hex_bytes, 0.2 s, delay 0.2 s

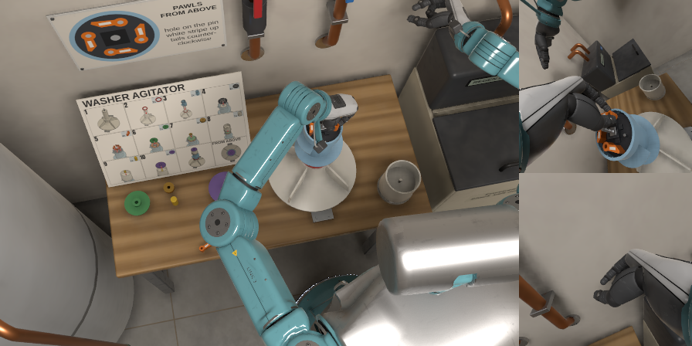R 356 1090 753, -75 57 33, 40 0 92, 7, tips 15 31 124, 15 62 126, 7 44 74. L 180 1196 524, 0 100 0, -86 0 -51, 2, tips 15 -36 124, 15 -61 126, 7 -44 69. Base. Camera 1541, 0 95 32, 100 0 0

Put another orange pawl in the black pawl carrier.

800800800800800800ED98008008008008008008008008007FF7F383A800800800FFA800800800800800800800800800800800800
